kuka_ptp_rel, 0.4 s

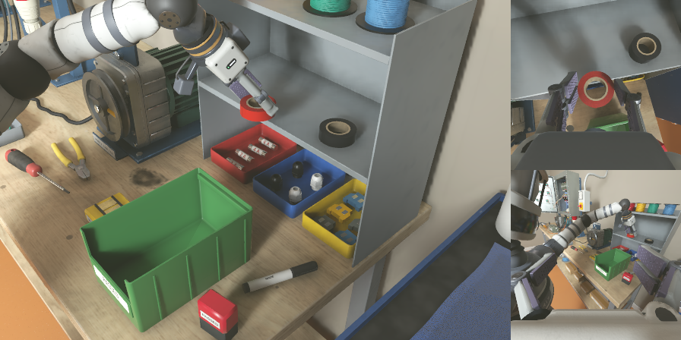R joints 145 70 81 116 3 -50 116, 288 -82 359, -8 99 -7, 99 9 5, 120. L joints 151 54 65 64 -95 -84 38, 528 507 252, 49 33 -80, 55 -83 0, 61. Torso joints 414. Camera 559 -236 677, -4 79 -62, 100 5 0

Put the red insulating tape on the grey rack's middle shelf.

L: PTP_REL {A1 -7.35, A2 -8.27, A3 -0.64, A4 -19.72, A5 2.41, A6 4.80, A7 -5.84}
L: GRIP(47.9)
